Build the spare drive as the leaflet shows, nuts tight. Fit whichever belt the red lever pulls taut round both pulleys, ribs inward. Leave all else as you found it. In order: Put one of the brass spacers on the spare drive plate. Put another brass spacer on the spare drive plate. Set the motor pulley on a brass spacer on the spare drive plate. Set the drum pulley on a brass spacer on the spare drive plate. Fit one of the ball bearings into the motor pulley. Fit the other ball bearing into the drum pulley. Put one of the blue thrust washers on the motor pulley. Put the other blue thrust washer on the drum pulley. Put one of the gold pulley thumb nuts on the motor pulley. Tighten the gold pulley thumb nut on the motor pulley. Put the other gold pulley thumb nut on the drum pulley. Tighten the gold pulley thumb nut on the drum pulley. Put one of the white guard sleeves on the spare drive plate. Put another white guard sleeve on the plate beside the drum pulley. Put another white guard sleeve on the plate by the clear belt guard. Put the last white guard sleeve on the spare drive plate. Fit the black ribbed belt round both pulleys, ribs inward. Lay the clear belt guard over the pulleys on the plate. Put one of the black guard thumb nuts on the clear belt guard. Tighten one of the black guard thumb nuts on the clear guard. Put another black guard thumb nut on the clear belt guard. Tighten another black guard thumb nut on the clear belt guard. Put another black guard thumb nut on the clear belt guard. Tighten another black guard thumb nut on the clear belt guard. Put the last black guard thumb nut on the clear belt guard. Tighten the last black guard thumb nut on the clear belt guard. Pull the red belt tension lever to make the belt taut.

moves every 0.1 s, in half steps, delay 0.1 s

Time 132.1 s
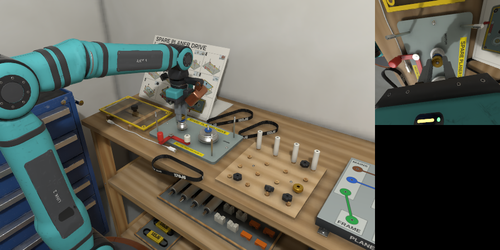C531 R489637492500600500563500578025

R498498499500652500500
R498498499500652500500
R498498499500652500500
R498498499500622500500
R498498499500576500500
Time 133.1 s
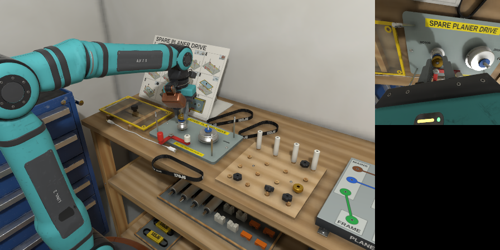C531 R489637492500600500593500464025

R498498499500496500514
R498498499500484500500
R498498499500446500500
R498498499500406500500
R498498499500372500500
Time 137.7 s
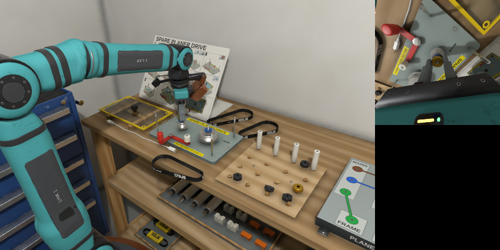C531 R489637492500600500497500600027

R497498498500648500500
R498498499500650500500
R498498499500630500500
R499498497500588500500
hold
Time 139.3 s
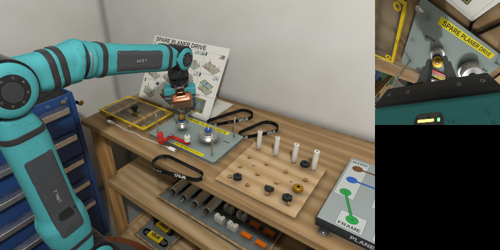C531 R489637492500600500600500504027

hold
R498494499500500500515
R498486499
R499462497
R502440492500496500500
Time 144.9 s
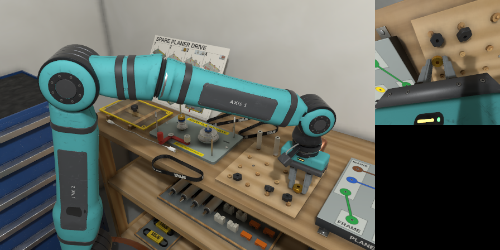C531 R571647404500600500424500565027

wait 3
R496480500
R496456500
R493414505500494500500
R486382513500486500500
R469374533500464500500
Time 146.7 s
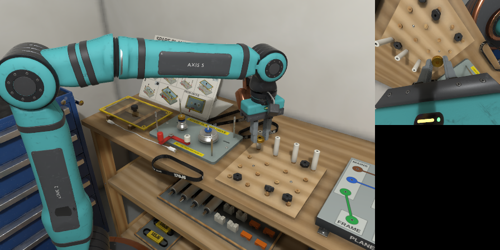C531 R545623434501600500410500456027

R417498596500396500500
R417498596500396500500
R416498597502396501500
R416498597501396503500
R417498596501396503500
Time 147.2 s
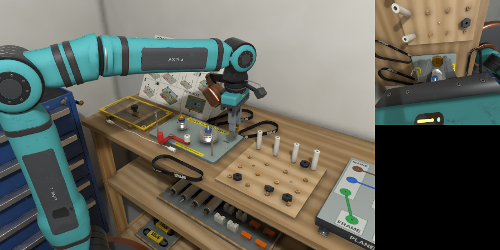C531 R531623451501600499454500411027

R419498592500398500500
R425500586500406500500
R440508569500424500500
R455518550502446501500
R474532529502468501500
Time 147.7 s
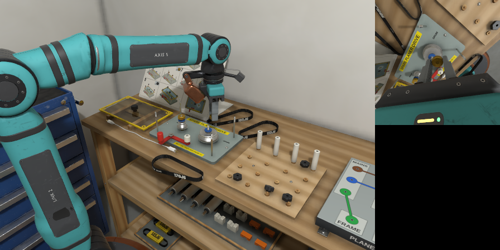C531 R516624469501600499518499402027

R486540513
R494534503
hold
hold
hold
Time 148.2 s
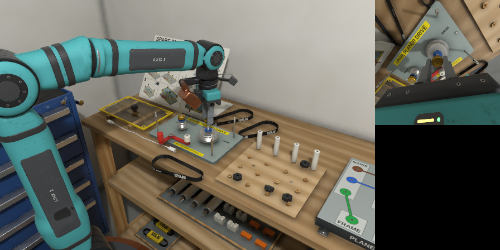C531 R513630472500600500532500405027

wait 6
R498506499
R499514497
R499518497
R499514497
R498508499
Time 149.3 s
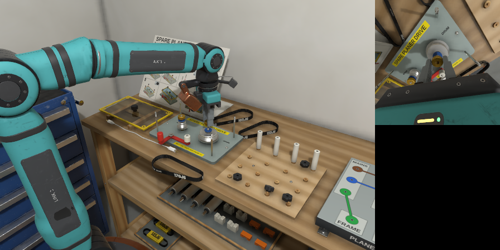C531 R513632472500600500532500405027

hold
hold
hold
hold
R498506499
R498512499500506500500
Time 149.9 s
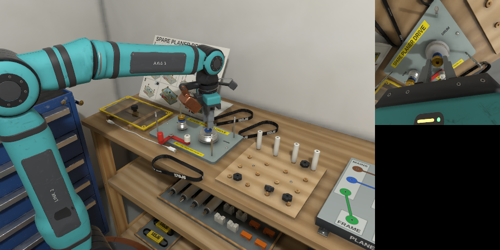C531 R513634472500600500532500405027

R498514499500546500500
R498508499500590500500
R498502499500628500500
R498502499500646500500
R498502499500652500500
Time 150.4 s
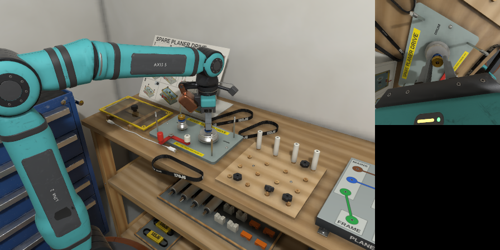C531 R513635472500600500477500403027

R497502501500654500500
R497500501500656500500
R497500501501656498500
R497500501501656498500
R500500500501656498500
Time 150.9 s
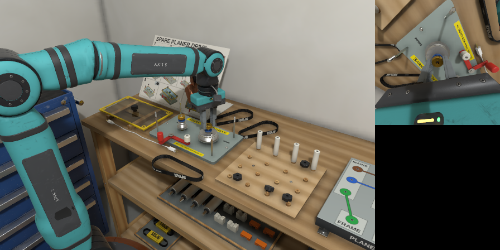C531 R513635472500600499405500470027

R500500500501656498500
R500500500501656498500
R500500500501654498500
R500500500501654498500
R500500500501654498500
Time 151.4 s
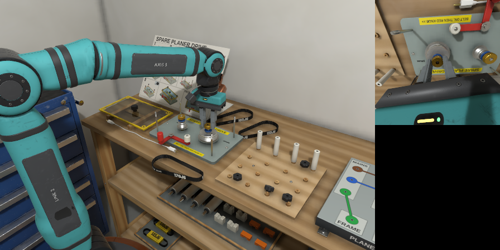C531 R513635472499600499419500558027

R500500500501656498500
R500500500499656497500
R500500500499656497500
R500500500499656497500
R500500500501656498500
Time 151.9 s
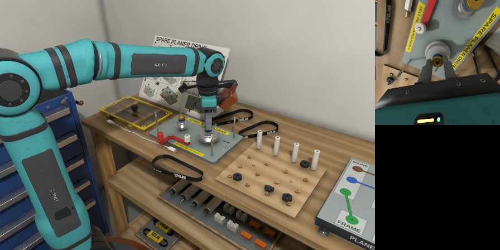C531 R513636472500600500519500598027

R500500500501656498500
R500500500500656500500
R501500498500656500500
R499500497500656500500
R499500497501654498500
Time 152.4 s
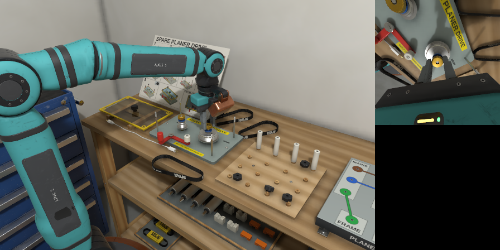C531 R513636472500600500590500543027

R498500499500654500500
R498500499500654500500
R498500499500624500500
R498500499500578500500
hold
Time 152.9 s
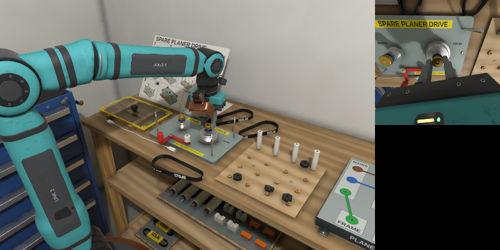C531 R513636472500600500584500446027

hold
hold
hold
R498500499500498500512
R498500499500486500500
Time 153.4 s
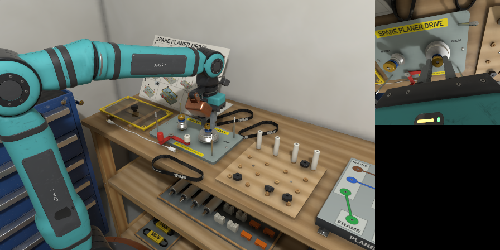C531 R513636472500600500582500442027

R498500499500448500500
R498496499500404500500
R498496499500370500500
R498496499500354500500
R498498499500350500500
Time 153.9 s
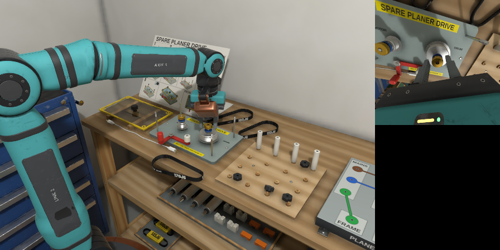C531 R513636472500600500599500487039

R498498499500348500500
R498498499500346500500
R498498499501346498500
R498498499501346498500
R498498499501348498500
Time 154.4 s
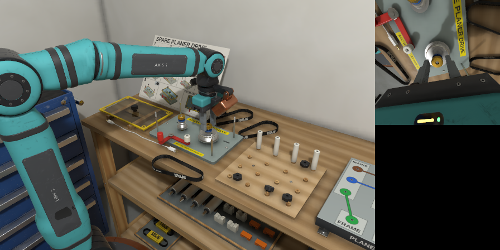C531 R513636472500600500554500584039

R498496499500348500500
R498496499500348500500
R498496499500346500500
R498498499500346500500
R498498499500346500500
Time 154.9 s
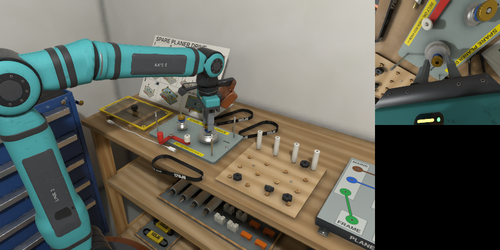C531 R513636472500600500456500590039

R498498499500346500500
R498498499500346500500
R498498496500348500500
R499498497500348500500
R498498499500348500500
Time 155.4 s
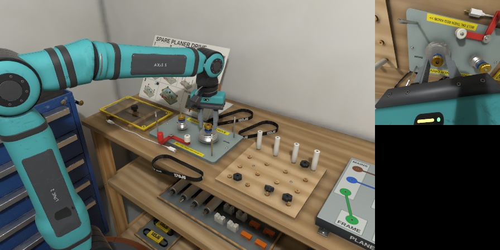C531 R513636472500600500400500509039

R498498499500346500500
R498498499500346500500
R498496499499346502500
R498496499499346502500
R498496499498348499500
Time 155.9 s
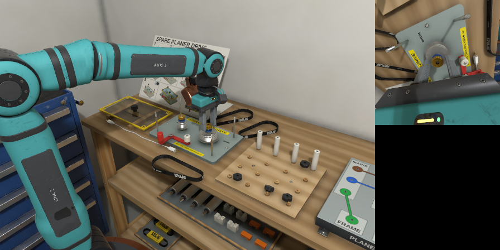C531 R513636472500600500433500425039

R498498499500348500500
R498498499500348500500
R498498499500380500500
R498498499500424500500
hold
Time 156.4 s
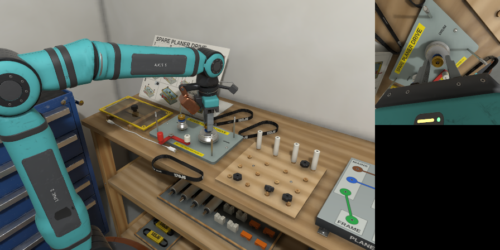C531 R513636472500600500527500404039

hold
hold
hold
R498498499500504500461
R498498499500514500500
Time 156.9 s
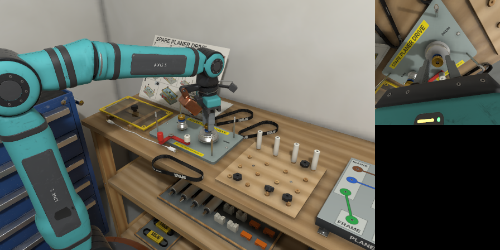C531 R513636472500600500532500405039

R498498499500552500500
R498498499500594500500
R498498499500630500500
R498498499500646500500
R498498499500652500500
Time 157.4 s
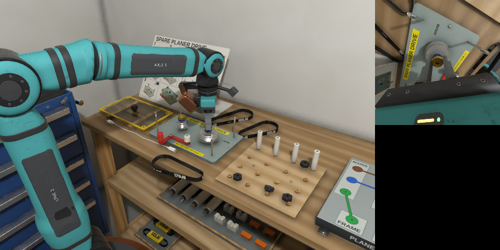C531 R513636472500600500484500401027

R498498499500652500500
R498498499500654500500
R498498499500654500500
R498498499500654500500
R498498499501654498500
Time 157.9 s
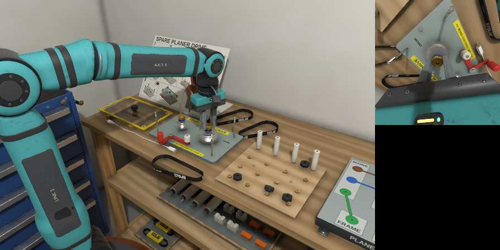C531 R513636472500600500404500473027

R498498499501652498500
R498498499501652498500
R500498500500652500500
R500498500501654498500
R500498500501654498500
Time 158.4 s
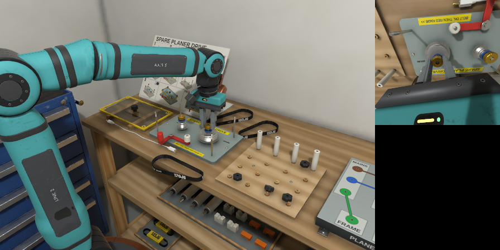C531 R513636472500600500427500568027

R500498500501654498500
R500498500501654498500
R500498500500654500500
R500498500500654500500
R500498500500654500500
